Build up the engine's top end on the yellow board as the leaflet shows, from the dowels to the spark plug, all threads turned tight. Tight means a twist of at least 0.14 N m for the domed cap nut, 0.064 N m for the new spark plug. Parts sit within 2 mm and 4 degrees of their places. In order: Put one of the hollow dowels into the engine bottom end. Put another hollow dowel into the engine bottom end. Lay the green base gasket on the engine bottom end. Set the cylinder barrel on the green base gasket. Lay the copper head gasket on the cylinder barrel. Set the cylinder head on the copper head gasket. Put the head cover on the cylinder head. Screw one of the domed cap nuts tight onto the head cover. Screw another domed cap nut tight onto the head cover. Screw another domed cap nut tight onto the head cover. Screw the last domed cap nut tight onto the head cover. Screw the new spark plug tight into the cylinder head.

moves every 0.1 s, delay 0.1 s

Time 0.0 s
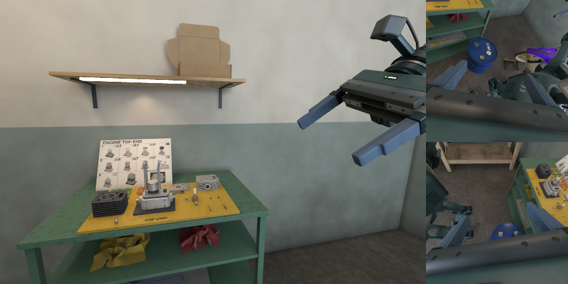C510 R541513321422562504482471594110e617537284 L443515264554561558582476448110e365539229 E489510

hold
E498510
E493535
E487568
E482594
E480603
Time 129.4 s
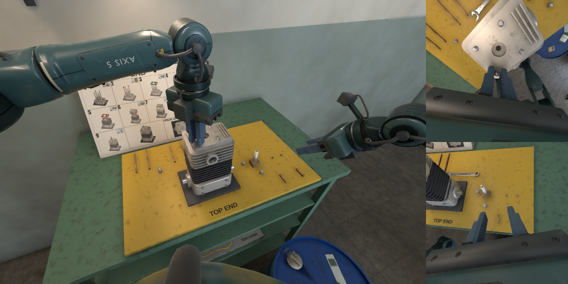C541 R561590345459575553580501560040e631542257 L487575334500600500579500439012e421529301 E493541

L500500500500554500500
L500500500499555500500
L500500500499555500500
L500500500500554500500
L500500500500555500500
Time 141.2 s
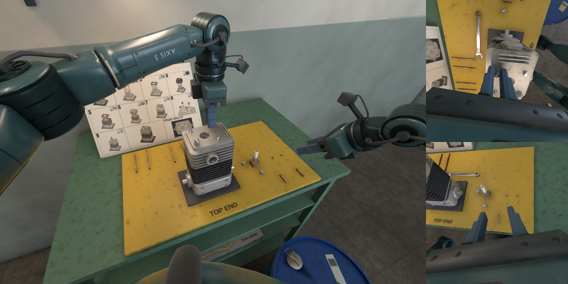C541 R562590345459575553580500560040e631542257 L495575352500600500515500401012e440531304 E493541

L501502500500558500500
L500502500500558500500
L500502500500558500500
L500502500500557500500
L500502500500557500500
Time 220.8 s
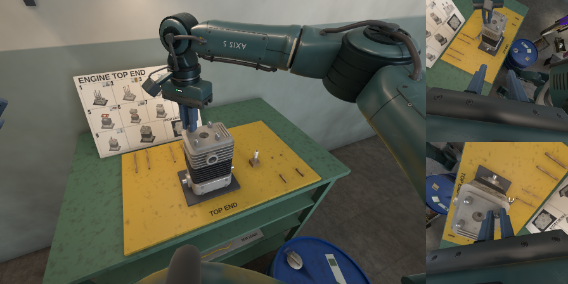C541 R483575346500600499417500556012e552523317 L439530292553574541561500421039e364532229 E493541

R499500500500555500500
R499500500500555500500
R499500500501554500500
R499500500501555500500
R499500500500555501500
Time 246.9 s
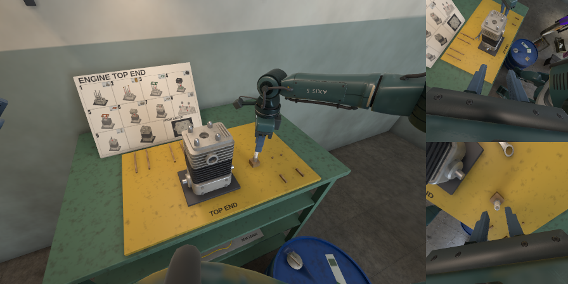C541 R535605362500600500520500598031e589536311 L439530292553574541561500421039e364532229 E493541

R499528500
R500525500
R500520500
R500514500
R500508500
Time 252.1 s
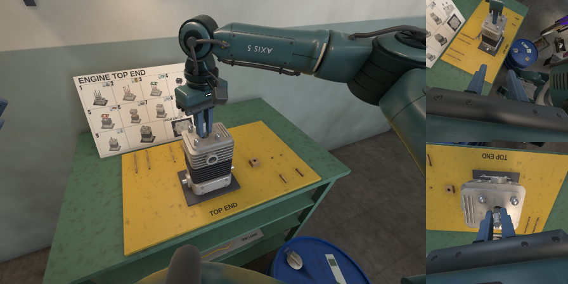C541 R492575342500600499417500444015e562525317 L439530292553574541561500421039e364532229 E493541

R499502501500556500500
R499502501500556501500
R499502501500556501500
R499502501500556500500
R500502501500557500500e499491498
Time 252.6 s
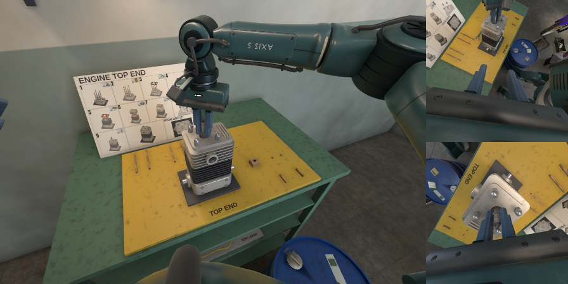C541 R492576342500600499407500538015e562522317 L439530292553574541561500421039e364532229 E493541

R500502501500557500500
R500502501500557500500
R500502501500556500500
R500502501500556500500
R500502501500556500500e498491497
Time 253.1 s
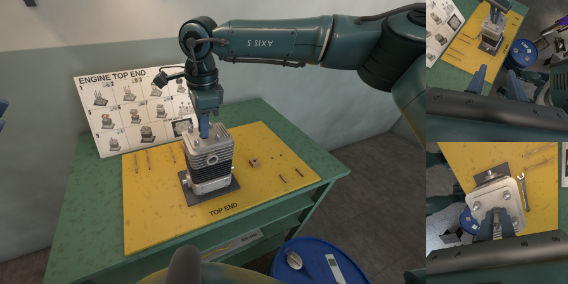C541 R492576342500600499484500599015e562518316 L439530292553574541561500421039e364532229 E493541

R500502500500556500500
R500502500500556500500
R500502500500556500500
R500502500500557500500e497489496
R500502500500556500500
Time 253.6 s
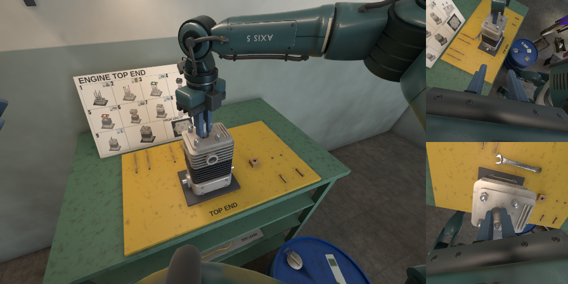C541 R492576343500600500575500566015e561514314 L439530292553574541561500421039e364532229 E493541

R500502500500556500500
R500502500500556500500
R500502500500556500500
R500502499500552500500
R499502500500534500500e496492496
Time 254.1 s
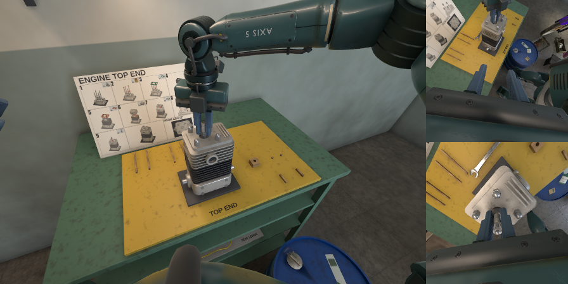C541 R492576343500600500592500462015e559508312 L439530292553574541561500421039e364532229 E493541

hold
R499502500
hold
R499502500500499500510
R499502499500498500500
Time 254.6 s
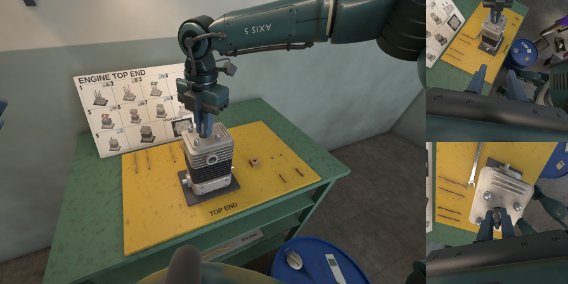C541 R492576343501600500582499443015e558506311 L439530292553574541561500421039e364532229 E493541

R499502499500495500500
R500500500500488500500
R500499500500480500500
R500500500500466500500
R500500500500454500500
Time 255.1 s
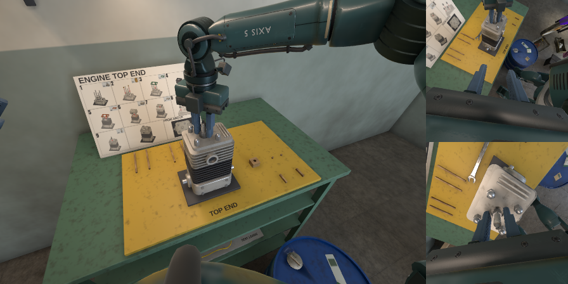C541 R492576342501600500593499464025e559508311 L439530292553574541561500421039e364532229 E493541

R500500500500448500500
R500500500500446500500
R500501500500446500500
R500500500500446500500e503507502
R500500500500446500500
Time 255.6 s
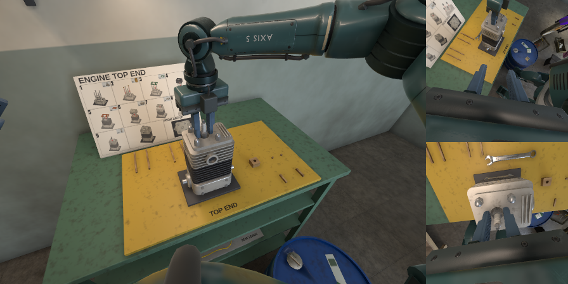C541 R492576342500600500584500555025e561513314 L439530292553574541561500421039e364532229 E493541

R500500500500446500500
R500500500500447500500
R501500500500447500500
R500500500500446500500
R500500500500446500500e501505502
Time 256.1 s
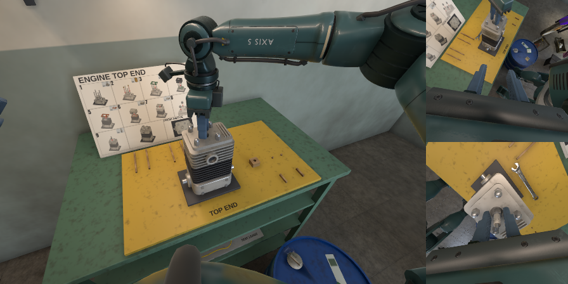C541 R492576342500600500502500600025e562517315 L439529292553574541561500421039e364532229 E493541

R500500500500446500500
R500500500500446500500
R500501500500447500500
R500500500500447500500
R500500500500446500500
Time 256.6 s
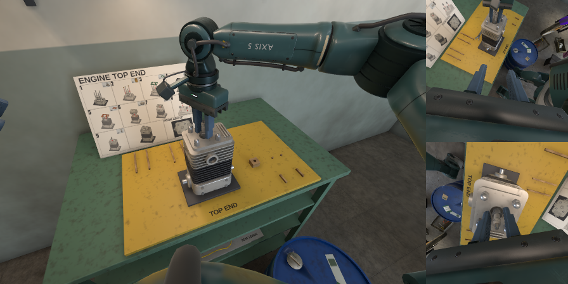C541 R492576342500600499418500558025e563521316 L439530292553574541561500421039e364532229 E493541

R500500500500446500500
R500501500500446500500e499503501
R500500500500450500484
R500500500500466500500
R500500500500485500500
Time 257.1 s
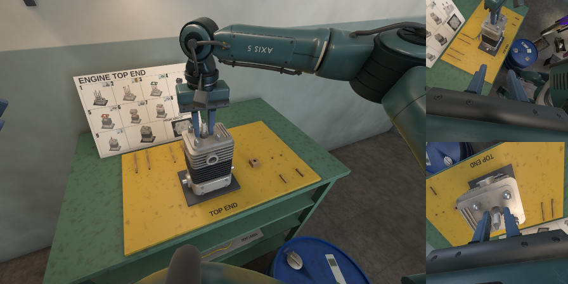C541 R492576342500600499405499469020e563524317 L439530292553574541561500421039e364532229 E493541

R500500500500504500500
R500500500500518500500
R500500500500534500500
R500500500500547500500
R500500500500554500500
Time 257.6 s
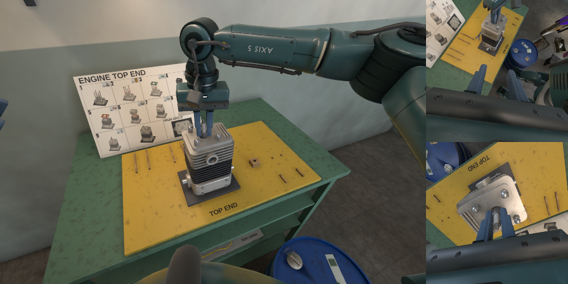C541 R492576342500600499400499497015e563524317 L439530292553574541561500421039e364532229 E493541

R500500500500555500500e499491498
R499500500500555500500
R499500500500555500500
R499500500500554500500
R500500500500554500500
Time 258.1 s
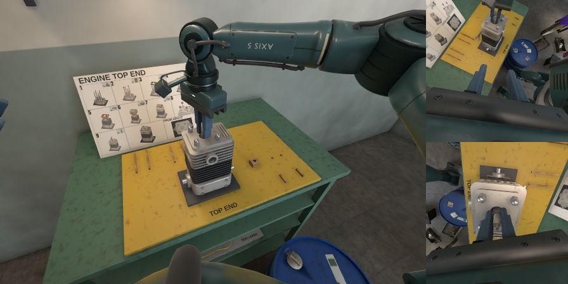C541 R492576342500600500443500582015e562521316 L439530292553574541561500421039e364532229 E493541

R500500500500555500500e499491497
R500500500500555500500
R499500500500555500500
R499500500500555500500
R499500500500555500500
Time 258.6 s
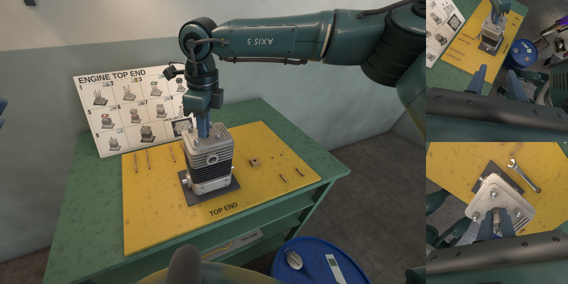C541 R492576342500600500538500593015e562516315 L439530292553574541561500421039e364532229 E493541

R499500500500555500500e498489496
R500500500500555501500
R500500500500554500500
R500500500500554500500
R499500500500555500500
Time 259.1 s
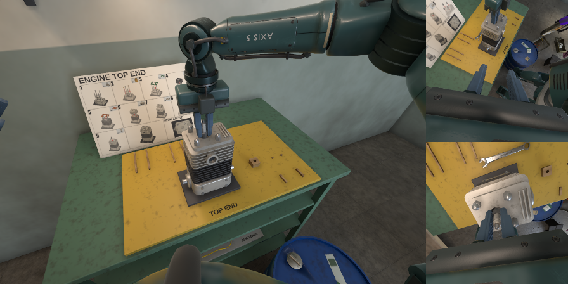C541 R492576342500600500598500519015e560512313 L439530292553574541561500421039e364532229 E493541

R499500500500555500500e495488495
R499500500500551500500
R500500500500532500500
R500500500500513500500
hold
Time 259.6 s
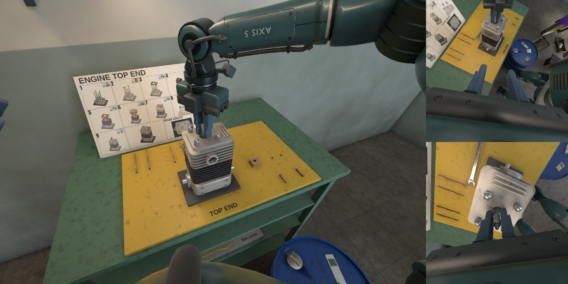C541 R492577342500600499583499444015e559507311 L439530292553574541561500421039e364532229 E493541

hold
R499500500500498500510
R500500500500495500509
R500500500500488500500
R500500500500480500500
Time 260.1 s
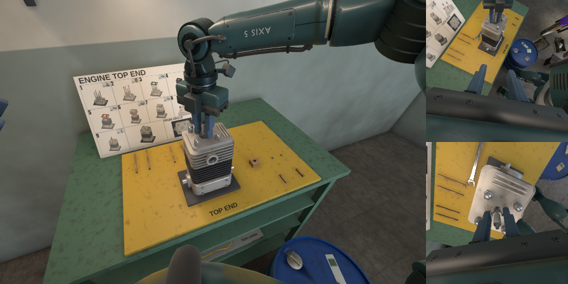C541 R492577342501600499585499448024e559507311 L439530292553574541561500421039e364532229 E493541

R500500500500466500500
R500500500500454500500
R500500500500448500500
R500500500500446500500
R501501500500446500500e504507502
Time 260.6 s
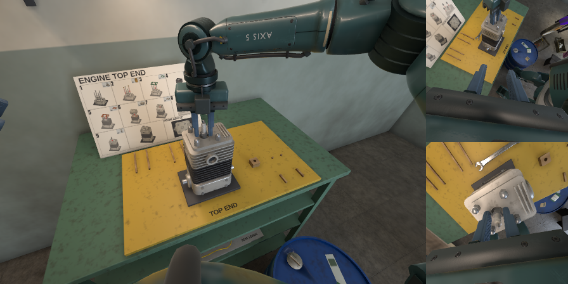C541 R492577342500600500598500518024e560511313 L439530292553574541561500421039e364532229 E493541

R500501500500446500500
R500500500500446500500
R500499501500446500500
R500500500500446500500
R500500500500446500500
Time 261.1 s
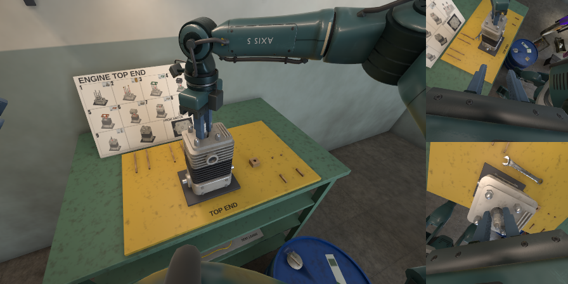C541 R492576342500600500539500592024e561516315 L439530292553574541561500421039e364532229 E493541

R500500500500447500500
R500500500500447500500e501504501
R500500500500446500500
R500500500500446500500
R500500500500446500500
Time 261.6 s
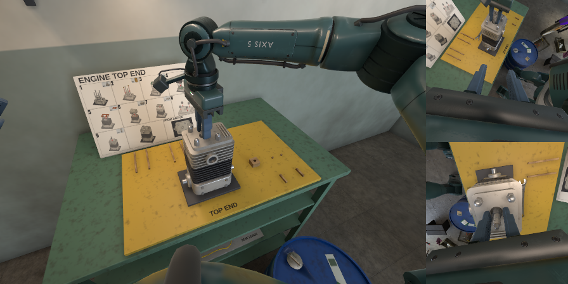C541 R492576342500600499446500584024e562519316 L439530292553574541561500421039e364532229 E493541

R500500500500446500500
R500500500500446500500
R500500500500447500500
R500500500500447500500
R500500500500450500485e499503501
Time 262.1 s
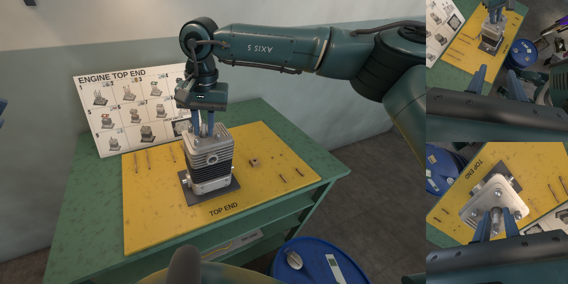C541 R492576342500600499400500502024e563524317 L439530292553574541561500421039e364532229 E493541

R500500500500466500500
R500500500500485500500
R500500500500504500500
R500500500500518500500
R500500500500534500500
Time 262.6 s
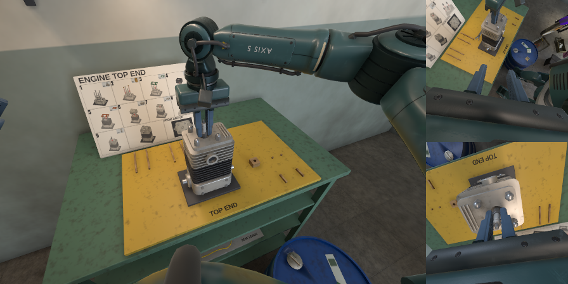C541 R492576342500600499405500469015e563525317 L439530292553574541561500421039e364532229 E493541

R500500500500547500500
R500500500500554500500
R500500500500555500500e499491498
R499500500500555500500
R499500500500554500500
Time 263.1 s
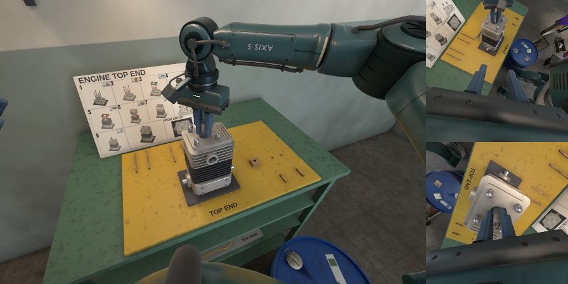C541 R492576342500600499416500554015e562522316 L439530292553574541561500421039e364532229 E493541

R499500500500554500500
R499500500500555500500
R499500500500555500500e499491497
R499500500500555500500
R499500500500555500500
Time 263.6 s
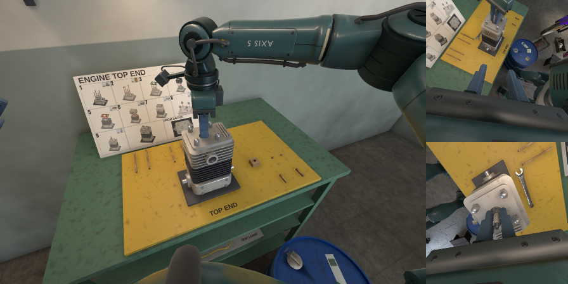C541 R492576342500600499499501600015e562518315 L439530292553574541561500421039e364532229 E493541

R499500500500554500500
R499500500500554500500
R499500500500555500500e498489496
R499500500500555500500
R499500500500555500500
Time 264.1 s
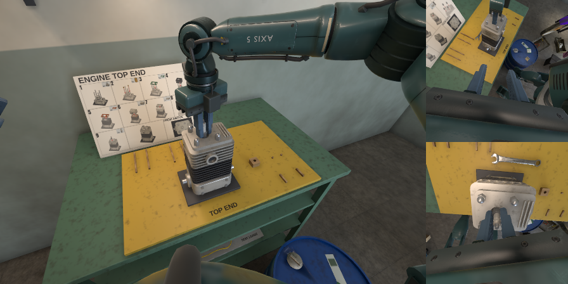C541 R492576342500600499583500555015e561514314 L439530292553574541561500421039e364532229 E493541

R499500500500555500500
R499500500500555500500
R500500500500554500500
R500500500500551500500e496488495
R500500500500533500500
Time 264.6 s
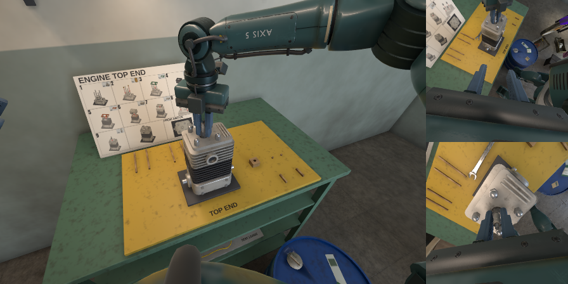C541 R492576342500600499592500461015e560509312 L439530292553574541561500421039e364532229 E493541

hold
R500500500500502500500
hold
hold
R500500500500498500510
R500500500500495500509
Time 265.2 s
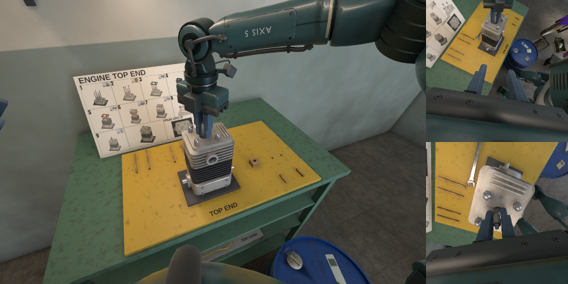C541 R492577342500600499582499443015e559507311 L439530292553574541561500421039e364532229 E493541

R500500500500488500500
R500500501500480500500
R500500501500466500500
R500500500500454500500
R500500500500448500500
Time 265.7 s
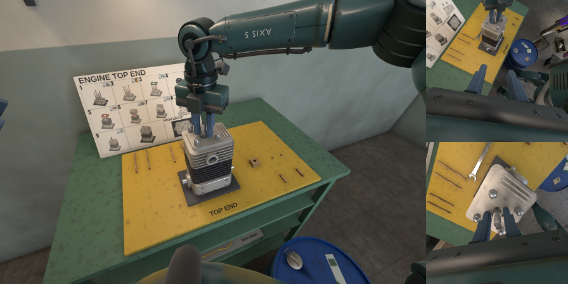C541 R492577342500600499596500472024e559509312 L439530292553574541561500421039e364532229 E493541

R500500500500446500500
R500500500500446500500
R500500500500447500500e502506502
R500500500500446500500
R500500500500446500500
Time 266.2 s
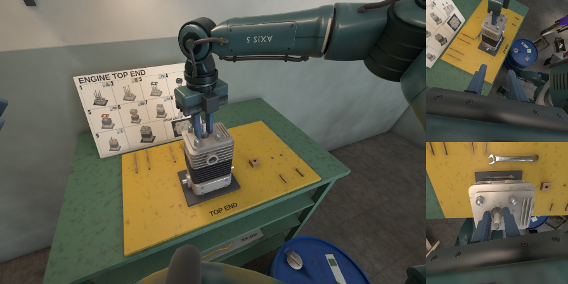C541 R492576342500600499578500562024e561514314 L439530292553574541561500421039e364532229 E493541

R500501500500446500500
R500500500500446500500
R500500499500446500500
R500500500500447500500
R500500500500447500500e501505501
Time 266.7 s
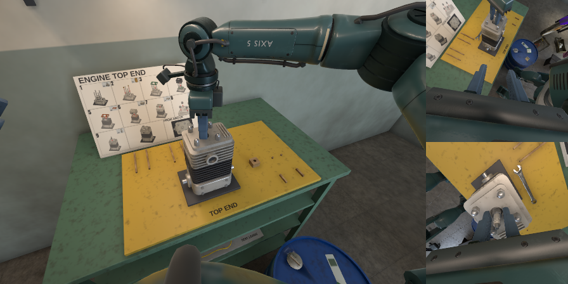C541 R492576342500600500491500600024e562519316 L439530292553574541561500421039e364532229 E493541

R500500500500446500500
R500500500500446500500
R500500500500446500500
R500500500500446500500
R500500500500446500500
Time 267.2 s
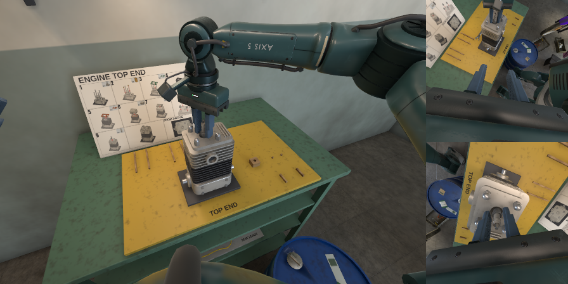C541 R492576342500600499413500549024e562522316 L439529292553574541561500421039e364532229 E493541

R500500500500447500500e500503501
R500500500500450500485
R500500500500466500500
R500500500500485500500
R500500500500504500500
